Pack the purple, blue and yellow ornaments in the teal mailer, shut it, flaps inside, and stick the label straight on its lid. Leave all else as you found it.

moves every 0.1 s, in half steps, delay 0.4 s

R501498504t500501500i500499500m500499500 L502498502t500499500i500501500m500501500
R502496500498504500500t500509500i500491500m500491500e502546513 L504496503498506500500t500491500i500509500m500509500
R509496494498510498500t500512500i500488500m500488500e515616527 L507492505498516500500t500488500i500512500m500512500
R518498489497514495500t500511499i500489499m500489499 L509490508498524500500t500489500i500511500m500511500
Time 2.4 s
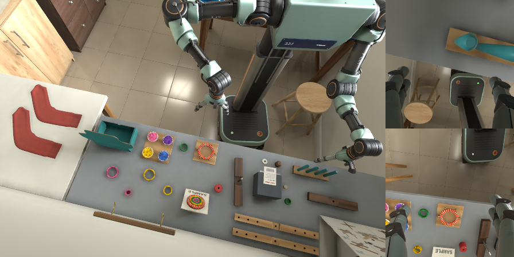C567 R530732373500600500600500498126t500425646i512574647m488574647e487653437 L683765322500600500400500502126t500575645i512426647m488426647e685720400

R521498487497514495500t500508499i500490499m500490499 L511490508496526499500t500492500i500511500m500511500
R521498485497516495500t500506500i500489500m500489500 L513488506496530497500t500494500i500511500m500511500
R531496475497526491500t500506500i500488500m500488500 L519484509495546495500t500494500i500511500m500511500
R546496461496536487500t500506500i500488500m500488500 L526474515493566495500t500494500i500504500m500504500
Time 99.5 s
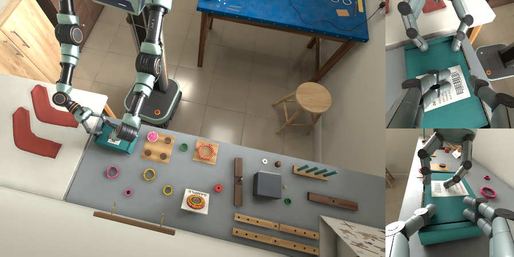C567 R392765359579540453458479412044t500469645i512530646m488530646e356707458 L410764354452582531556501583028t500539647i512493646m488495645e457699411

L517492531488480463500m500502501
L505490527485480459500m500508501
Rt500498501 L495494526483480456500
L492500523485480457500
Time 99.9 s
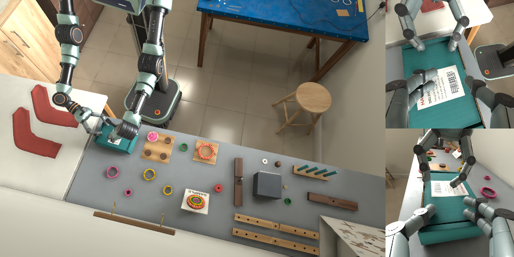C567 R392765359579540454458479411044t500469645i512530646m488530646e356707458 L412763356455584530554499584048t500533645i512471646m488464646e459705415

L491506519489484459500
L492510513494488466500
L494512509496492477500
L497514506496494487500
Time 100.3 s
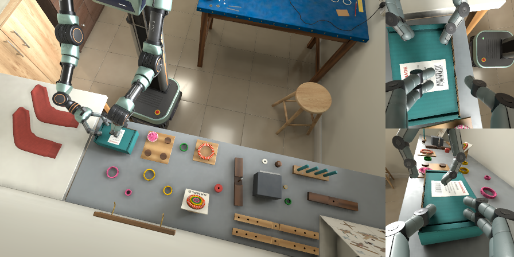C567 R392765359579540453458479412044t500469645i512530646m488530646e356707458 L414762361478596516539494592049t500533645i512468647m488466646e454714427

L501514504
L502510502
hold
L502504502m500500501
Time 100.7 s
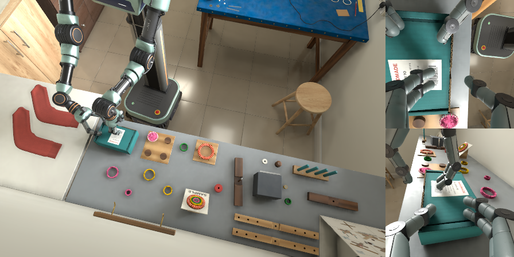C567 R392765359579540453458479412044t500469646i512530646m488530646e356707458 L413764364500600509528491596048t500533645i512468647m488467646e444714431

L500494498
L497484491
L494484475
Rt500498500 L490496466
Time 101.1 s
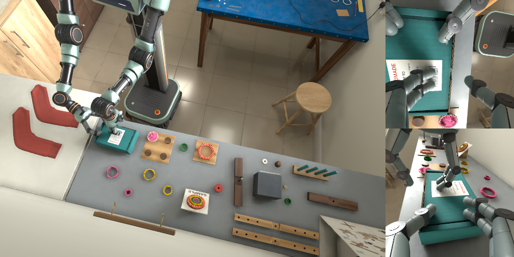C567 R392765359579540453458479412044t500469646i512530646m488530646e355707458 L413765364502600507527493596047t500533645i512469646m488468646e443714432

L492510474
L496518489500500500500
L500514498
L502508502
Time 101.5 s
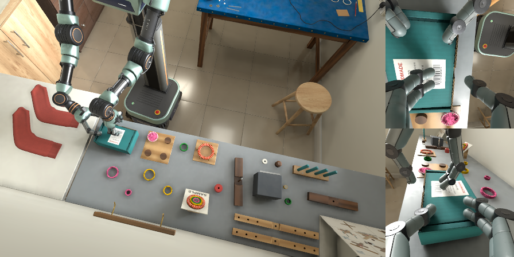C567 R392765359579540453458479412044t500469646i512530646m488530646e356707458 L412763362502600508527492596048t500533645i512468647m488468647e443712429

L500496498i500497501m500497501
L498486489m500496501
L494486477
L492494468m500499500
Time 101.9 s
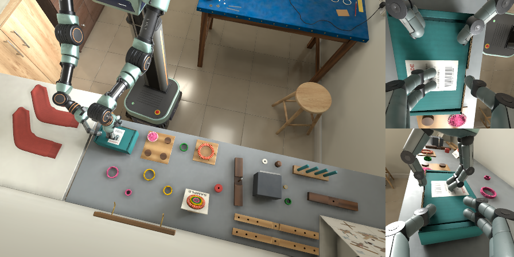C567 R392765359579540453458479412044t500469645i512530646m488530646e356707458 L411765357502600508527492596045t500533645i512470646m488471646e442708425

L494508477
L498518489m500501500
L500514500
hold
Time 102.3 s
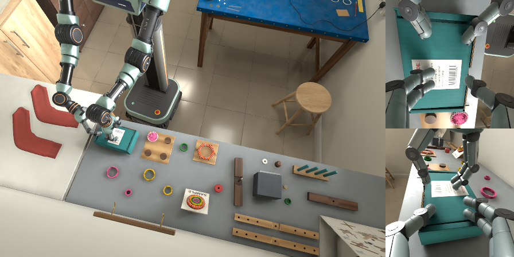C567 R392765359579540453458479411045t500468645i512530646m488530646e356707458 L410764355502600508527492596048t500533645i512468647m488468647e442706422

Lm500497501
Li500496501
hold
Li500495501m500496501
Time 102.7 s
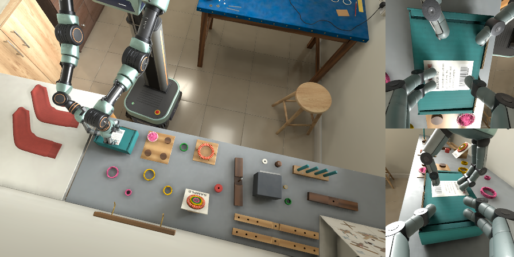C567 R392765359579540453458479412044t500469645i512530646m488530646e356707458 L409765350502600507527492596046t500533645i512471646m488470646e441701418

R499500504 L503508505i500494501m500495501
R497488508 L505496505505500505500
R492474513 L508480501506500513500i500493501
R479458525t500501500 L515464495503500519500i500495501m500495501
R468450541 L522452490498500520500i500501500m500500501
R460448556 L529446485494498521500i500503500m500502500
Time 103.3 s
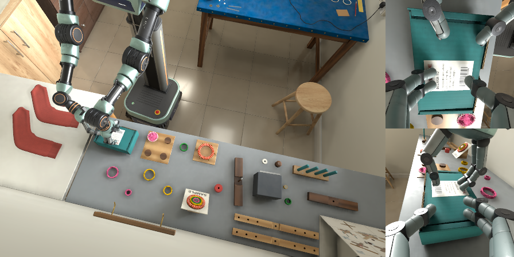C567 R392765359579540453458479412044t500469645i512530646m488530646e356708458 L409765350502600507527493596045t500533645i512471646m488470646e441701418

R453448561 L532442479491496525500
R451450560 L531446475491496525500m500502499
R447450560 L531450473492498523500
R456456553 L527458476493498519500
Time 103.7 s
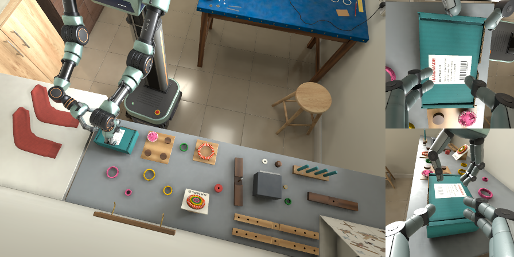C567 R387759364579541453458479412045t500468646i512530646m488530646e358716468 L412759349491599509528494596051t500533645i512464647m488465647e446704418

R466466545 L524466482493498515500
R476474532 L516474489496498511500
R482480521 L512480492496498509500
R490488512 L507486495
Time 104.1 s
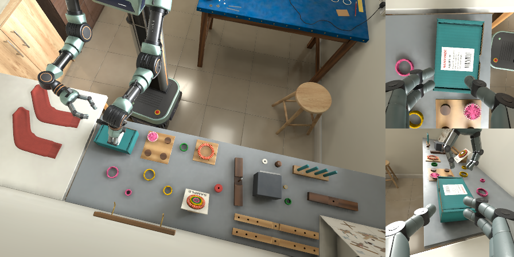C567 R377748376578541453458479412044t500469646i512530646m488530646e355723480 L418748343474596502525505597048t500533645i512467647m488468647e457706417

R495496507
hold
hold
hold
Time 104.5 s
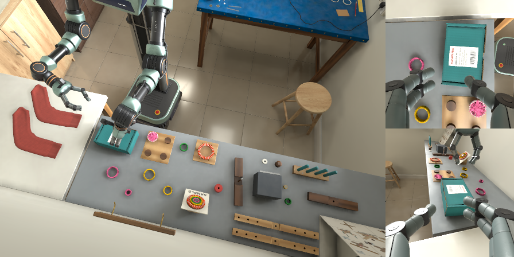C567 R371743383579540453458479412044t500469646i512530646m488530646e352725486 L421742340466594498524510597048t500533645i512467647m488468646e463706416

hold
hold
R502498500
hold
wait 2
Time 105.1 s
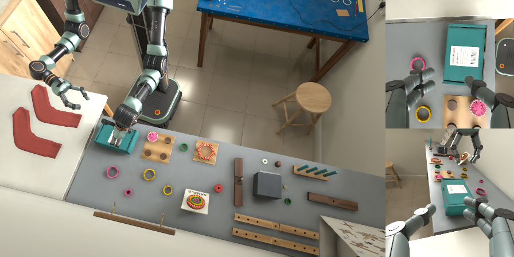C567 R370742384579540453458479412044t500469646i512530646m488530646e351726486 L422741339464593498523511597048t500533645i512467647m488468646e463706415

hold
hold
hold
hold
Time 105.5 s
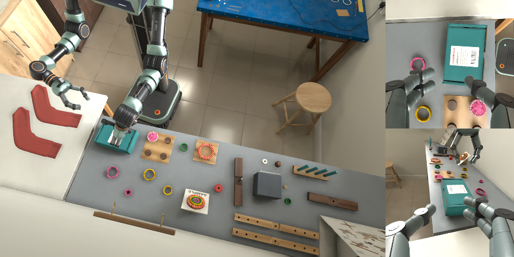C567 R370742384579540453458479412044t500469646i512530646m488530646e351725486 L422741339464593498523511597048t500533645i512467647m488468646e463706415

hold
hold
hold
hold
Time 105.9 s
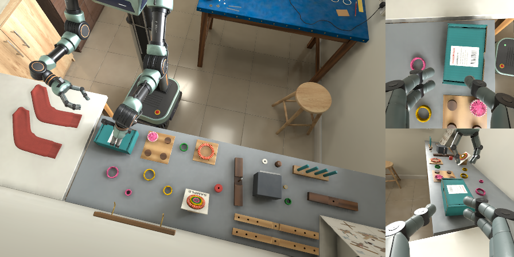C567 R370742384579540453458479412044t500469646i512530646m488530646e351725486 L422741339464593498523511597048t500533645i512467647m488468646e463706415

hold
hold
hold
hold
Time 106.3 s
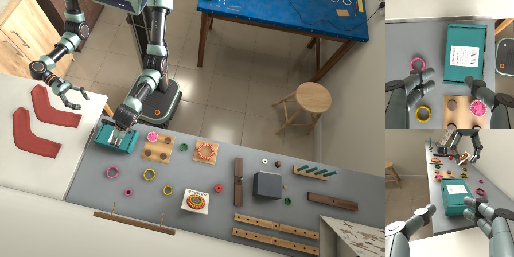C567 R370742384579540453458479412044t500469646i512530646m488530646e351725486 L422741339464593498523511597048t500533645i512467647m488468646e463706415

done
